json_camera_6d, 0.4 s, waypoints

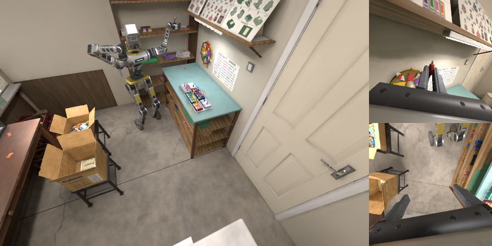R -524 -463 1314, -2 68 73, 71 -51 49, 110. L 14 -1194 1770, 98 15 -11, -18 72 -67, 11. Base. Camera 1882, 2 -68 -73
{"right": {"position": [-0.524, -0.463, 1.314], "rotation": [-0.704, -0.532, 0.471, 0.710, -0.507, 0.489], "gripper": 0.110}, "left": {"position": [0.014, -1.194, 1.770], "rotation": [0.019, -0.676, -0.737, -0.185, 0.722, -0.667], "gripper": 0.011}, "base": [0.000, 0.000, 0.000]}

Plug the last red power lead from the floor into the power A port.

{"right": {"position": [-0.524, -0.463, 1.314], "rotation": [-0.704, -0.532, 0.471, 0.710, -0.507, 0.489], "gripper": 0.110}, "left": {"position": [0.014, -1.194, 1.770], "rotation": [0.019, -0.676, -0.737, -0.187, 0.721, -0.667], "gripper": 0.000}, "base": [0.000, 0.000, 0.000]}
